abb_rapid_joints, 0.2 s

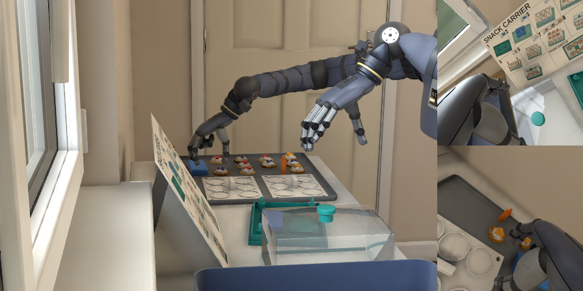R joints 67 51 -71 88 50 -63 47, 647 -309 846, 0 0 -100, 99 -11 0, 61, tips 15 9 125, 24 84 125, 6 85 125, -10 40 66, -22 39 60. L joints 94 69 -73 111 74 -82 42, 534 320 1052, 0 0 -100, -100 0 0, 96, tips 15 12 123, 21 -106 124, 4 -106 125, -13 -107 122, -28 -104 102. Torso joints 627. Base. Camera 1061 1617 1411, -21 -94 -26, -98 22 0
T_ROB_R: MoveAbsJ [66.8,51.3,-70.9,88.1,49.7,-63.2,47.1], vmax, fine, tool0;
T_ROB_R: g_MoveTo 60.6;
T_ROB_R: Set_thumb [15.0,8.9,124.5];
T_ROB_R: Set_index [24.1,84.2,125.4];
T_ROB_R: Set_middle [6.2,84.8,125.5];
T_ROB_R: Set_ring [-9.8,40.5,65.6];
T_ROB_R: Set_little [-21.6,39.4,59.7];
T_ROB_L: MoveAbsJ [93.9,68.7,-72.5,111.2,74.2,-81.6,42.0], vmax, fine, tool0;
T_ROB_L: g_MoveTo 96.0;
T_ROB_L: Set_thumb [15.1,12.0,123.1];
T_ROB_L: Set_index [21.1,-105.7,124.2];
T_ROB_L: Set_middle [4.0,-106.2,125.3];
T_ROB_L: Set_ring [-12.5,-106.9,121.6];
T_ROB_L: Set_little [-28.1,-104.4,102.2];
Set_torso [627.1];
Set_base [0.0,0.0,0.0];

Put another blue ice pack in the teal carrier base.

T_ROB_R: MoveAbsJ [67.3,54.5,-71.0,82.1,56.0,-57.5,37.0], vmax, fine, tool0;
T_ROB_R: g_MoveTo 61.0;
T_ROB_R: Set_thumb [15.0,8.7,124.5];
T_ROB_R: Set_index [24.1,84.4,125.5];
T_ROB_R: Set_middle [6.2,85.4,125.6];
T_ROB_R: Set_ring [-9.9,40.7,65.2];
T_ROB_R: Set_little [-20.8,39.6,59.3];
Set_base [0.1,0.0,0.0];
